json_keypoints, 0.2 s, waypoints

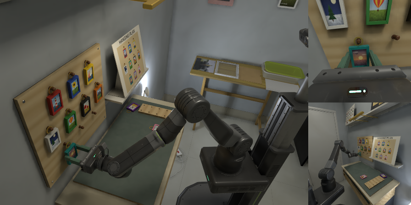R 822 88 213, 92 -39 1, -39 -92 0, 57. Base. Camera 574 741 953, -10 -80 -59, -100 8 6
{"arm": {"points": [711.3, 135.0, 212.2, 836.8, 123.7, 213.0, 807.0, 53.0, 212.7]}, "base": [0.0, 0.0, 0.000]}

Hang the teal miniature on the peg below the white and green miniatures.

{"arm": {"points": [721.2, 130.3, 211.5, 844.7, 114.4, 212.2, 818.8, 53.0, 212.0]}}
